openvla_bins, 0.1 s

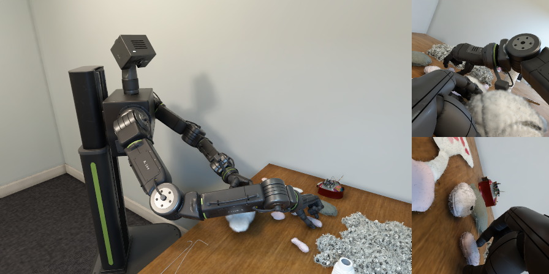R 327 252 789, 57 81 13, 55 -49 68, 17, tips 12 19 105, 12 60 106, 5 37 62, -8 34 56, -18 33 50. L 117 201 845, -19 62 -77, -96 6 28, 71, tips 13 3 104, 18 -81 105, 3 -81 105, -10 -75 102, -23 -76 91. Camera 537, -1 -93 -35

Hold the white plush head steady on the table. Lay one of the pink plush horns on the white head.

128 128 128 128 128 128 52 128 128 128 128 128 128 128 128 128 128 128 128 128 128 128 128 128 128 128 128 128 176 128 128 128 128 128 128 128 128 128 128 128 128 128 128 128
